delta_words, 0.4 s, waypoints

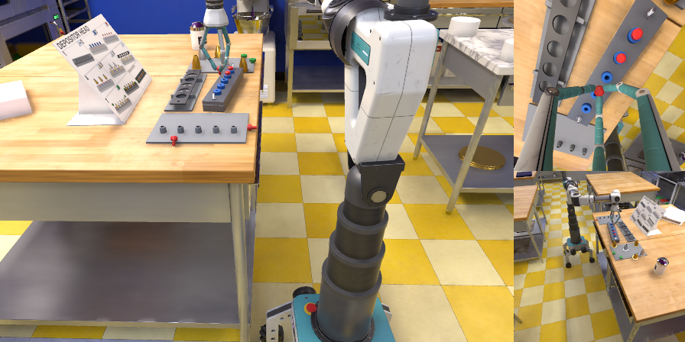R -144 432 1319, 0 100 -1, 99 -1 -13, 16, tips 0 -15 199, 13 7 199, -12 6 200. Base. Camera 1438, -1 56 83, 100 2 0

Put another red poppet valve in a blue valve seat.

R right 13 down 17 away 22 tipaway 0 close 15t500510497i486492494m513493495 B500500500
